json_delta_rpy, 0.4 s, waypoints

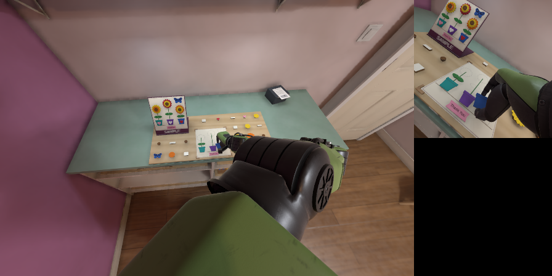R 322 -388 53, 11 7 -99, 86 -51 6, 20, tips 15 22 124, 15 70 125, 7 44 68, -10 41 61. Base. Head -46 57. Camera 98 -51 756, 37 -39 -84, -72 -69 0

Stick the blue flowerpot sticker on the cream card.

{"arm": {"position": {"x": -20.3, "y": -27.0, "z": -19.8}, "rotation": {"roll": 0.7, "pitch": 2.0, "yaw": -4.0}, "grip": 0.05, "thumb": {"thumb_x": 0.1, "thumb_y": 3.2, "thumb_z": -0.6}, "index": {"index_x": 0.2, "index_y": -3.4, "index_z": 0.1}, "middle": {"middle_x": 0.0, "middle_y": 0.0, "middle_z": 0.2}, "ring": {"ring_x": 0.0, "ring_y": 0.0, "ring_z": 0.1}}}
